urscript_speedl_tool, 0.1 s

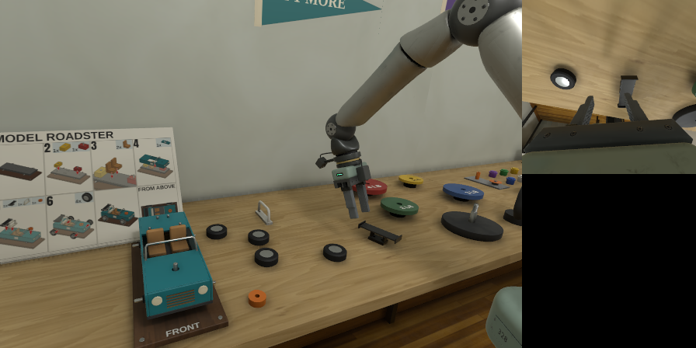R 269 324 713, 26 92 -29, 69 4 72, 55. Base. Camera 1250, 1 31 95, 100 -3 0

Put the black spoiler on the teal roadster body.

speedl(in_tool([-0.034, 0.115, 0.058, -0.02, -0.28, 0.27]), a=5)
rq_move(127)
set_base([0.000, 0.000, 0.00])
